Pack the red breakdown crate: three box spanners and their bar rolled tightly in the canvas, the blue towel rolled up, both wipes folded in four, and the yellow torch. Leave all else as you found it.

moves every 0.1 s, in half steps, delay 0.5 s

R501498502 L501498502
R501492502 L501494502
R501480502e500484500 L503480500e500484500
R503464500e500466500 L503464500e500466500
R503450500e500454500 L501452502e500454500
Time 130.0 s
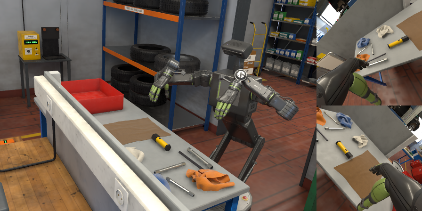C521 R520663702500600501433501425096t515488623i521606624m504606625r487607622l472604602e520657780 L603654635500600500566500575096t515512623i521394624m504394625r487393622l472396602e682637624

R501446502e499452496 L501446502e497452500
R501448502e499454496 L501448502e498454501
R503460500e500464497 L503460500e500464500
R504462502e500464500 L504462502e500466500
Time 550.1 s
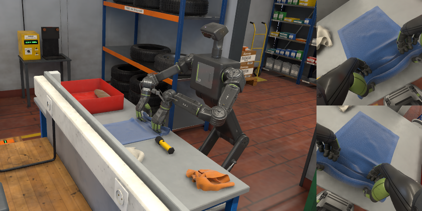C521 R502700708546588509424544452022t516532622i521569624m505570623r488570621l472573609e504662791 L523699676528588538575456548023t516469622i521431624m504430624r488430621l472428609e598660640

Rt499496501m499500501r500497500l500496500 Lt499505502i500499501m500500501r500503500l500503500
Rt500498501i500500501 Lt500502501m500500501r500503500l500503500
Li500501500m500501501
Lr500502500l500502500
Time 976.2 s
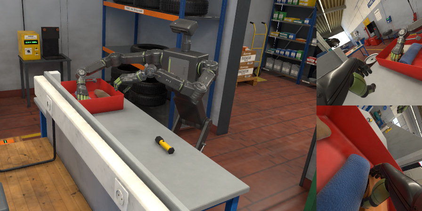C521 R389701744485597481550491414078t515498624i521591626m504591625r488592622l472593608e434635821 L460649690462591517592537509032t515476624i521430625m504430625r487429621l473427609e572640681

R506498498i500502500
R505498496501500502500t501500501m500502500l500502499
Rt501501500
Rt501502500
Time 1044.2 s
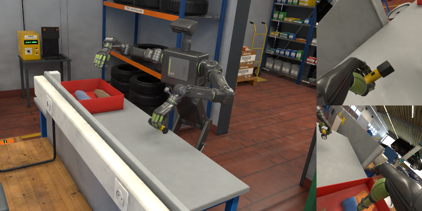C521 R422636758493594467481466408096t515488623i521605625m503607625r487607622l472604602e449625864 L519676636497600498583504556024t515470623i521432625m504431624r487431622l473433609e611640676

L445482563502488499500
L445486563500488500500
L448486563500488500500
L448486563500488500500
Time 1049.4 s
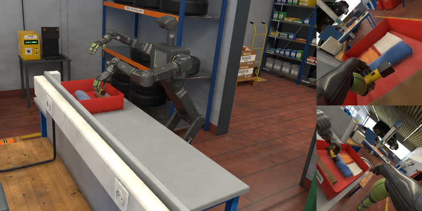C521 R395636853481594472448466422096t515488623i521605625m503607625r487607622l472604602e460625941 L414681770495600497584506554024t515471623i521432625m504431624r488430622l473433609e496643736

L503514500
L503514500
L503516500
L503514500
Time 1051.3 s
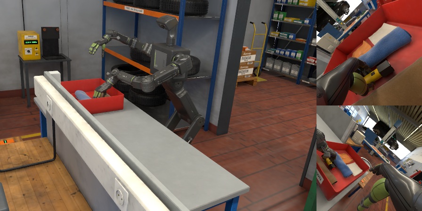C521 R395636853481594472448466422096t515488623i521605625m503607625r487607622l472604602e460625941 L414700770494600496583507555024t516470623i521432625m504431624r488431621l473433609e499652737

hold
Lm500501500r500501500
Lt500503500i500497500m500499500r500498500l500497500
L504496499
Lt500504500i500498500l500496500
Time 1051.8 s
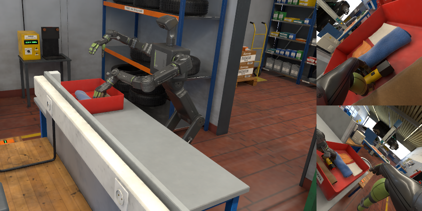C521 R395636853481594472448466422096t515488623i521605625m503607625r487607622l472604602e460625941 L414700770494600496583507555027t516472624i522430625m504430625r487430621l473433609e499652738

L502496499t500504500m500499500l500494500
Lt500504500m500499500r500499500
Li500499500m500499500
L503490500m500499500
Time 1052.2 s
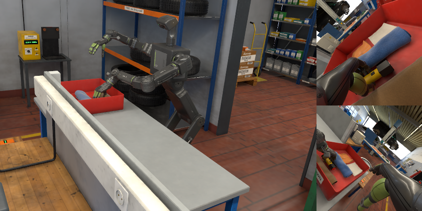C521 R395636853481594472448466422096t515488623i521605625m503607625r487607622l472604602e460625941 L414700770494600496583507555029t516473624i521429625m504429625r487429621l473431609e499652738

L503474500
L504464499
L504462499
L504460499e493476495
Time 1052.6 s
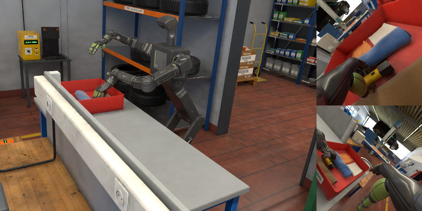C521 R395636853481594472448466422096t515488623i521605625m503607625r487607622l472604602e460625941 L414700770494600496583507555036t516478624i521427625m504428625r487427621l473425609e499652738

L503458497
L507458497500502500500t499502500i500499500m500498500r500498500l499499500
L511454494498504501500
L514450491497504503500t500505500i500496500m500496500r500496500l500496500
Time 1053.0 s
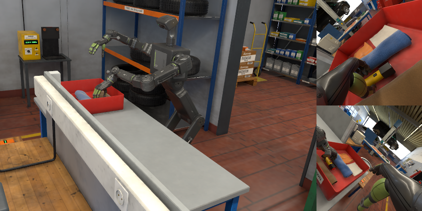C521 R395636853481594472448466422096t515488623i521605625m503607625r487607622l472604602e460625941 L414695770494600496583507555038t516479624i521426625m504427625r487426621l473424609e498650737

L518444490498504504500
L521442488500506503500t500506500i500495500m500495500r500495500l500495500
L521440485498506504500l500496500e511468476
L526440484498506504500t500505500i500495500m500494500r500494500l500496500
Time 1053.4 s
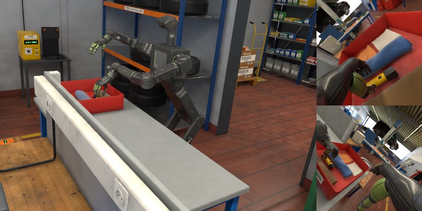C521 R395636853481594472448466422096t515488623i521605625m503607625r487607622l472604602e460625941 L415687770494600496584507554039t515480624i521426625m504426625r487426621l473424609e497646735

L529442484498508504500m500496500r500496500l500497500
L530448483498508504500t500505500i500494500m500495500r500495500l500495500
L533452481498506504500
L535458479498508504500t500506500i500495500m500495500r500495500l500496500
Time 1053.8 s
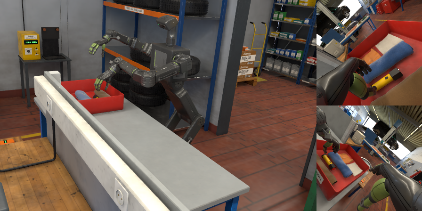C521 R395636853481594472448466422096t515488623i521605625m503607625r487607622l472604602e460625941 L418675768491599495586510551048t515484624i521422625m504422625r487422621l473420609e499641731

L539466478497508505500
L544470477498508507500t500505500i500495500m500495500r500495500l500496499
L545470476499510506500
L544472475498510504500t500505500i500495500m500495500r500495500l500495498
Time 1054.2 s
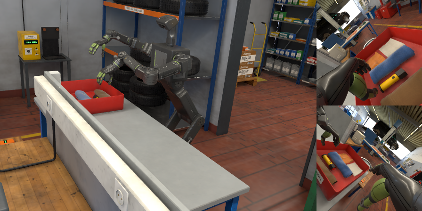C521 R395636853481594472448466422096t515488623i521605625m503607625r487607622l472604602e460625941 L423663765487599494588514546058t515489624i521417625m504416625r487416621l472414609e503636725

L542472476497508505500e543488470
L545472476498508507500t500505500i499495500m500495500r500495500l500496498e549486468
L545474476499508506500
L545474476499510506500t500505500i500495500m500495500r500495500l499495498
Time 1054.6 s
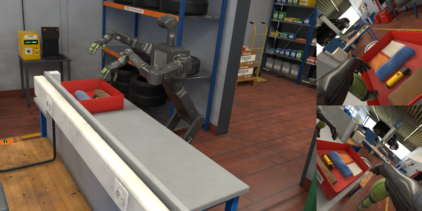C521 R395636853481594472448466422096t515488623i521605625m503607625r487607622l472604602e460625941 L431655760483598493590519540069t515495624i521411625m504411625r487411621l472410609e511633718

L544470477499510506500i500497500
L545474476498508504500t500505500i500496500m500495500r500495500l499493497
L544474475497508505500i500497500
L545472476498510507500t500505500i500496500m500495500r500495500l500496498
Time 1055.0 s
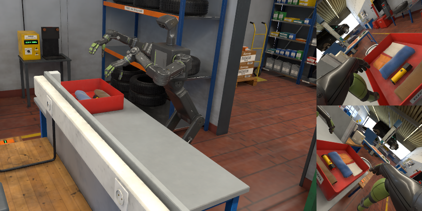C521 R395636853481594472448466422096t515488623i521605625m503607625r487607622l472604602e460625941 L440649755478597492591524534079t515500624i521406625m504406625r487406622l473406607e521631711

L545472476499510506500
L545472476499508506500t500504499i500496499m500495500r500495500l500497498
L544472475499508506500
L536480481498506504500l500498499
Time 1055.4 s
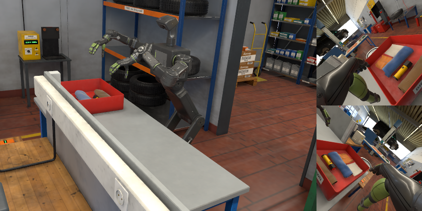C521 R395636853481594472448466422096t515488623i521605625m503607625r487607622l472604602e460625941 L449644750473596493592527527090t515505624i521401625m504401625r487400622l472401605e533630705

L518490490
hold
hold
hold
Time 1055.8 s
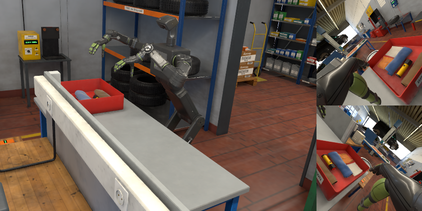C521 R395636853481594472448466422096t515488623i521605625m503607625r487607622l472604602e460625941 L457639745469595493592532521096t515510624i521397625m503397625r487396622l472398603e547629702

hold
hold
hold
hold
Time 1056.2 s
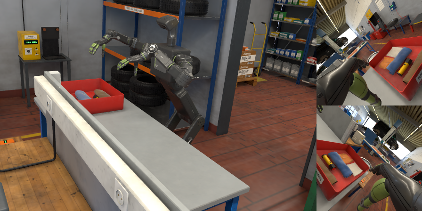C521 R395636853481594472448466422096t515488623i521605625m503607625r487607622l472604602e460625941 L463635742466594494592534518096t515512623i521394624m503394625r487393622l472396602e553628701

hold
hold
hold
hold
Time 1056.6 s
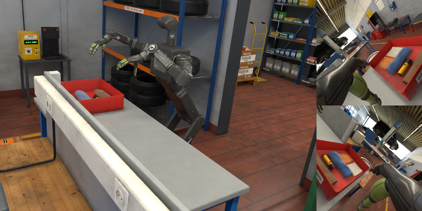C521 R395636853481594472448466422096t515488623i521605625m503607625r487607622l472604602e460625941 L463635742467594494592534518096t515512623i521394624m503394625r487393622l472396602e553628701

hold
hold
hold
hold
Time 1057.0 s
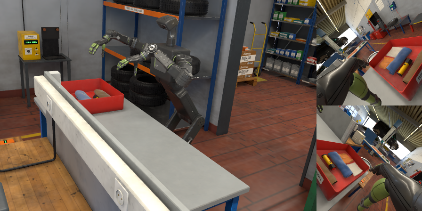C521 R395636853481594472448466422096t515488623i521605625m503607625r487607622l472604602e460625941 L463635742467594494592534518096t515512623i521394624m503394625r487393622l472396602e553628701

hold
hold
hold
hold
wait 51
done
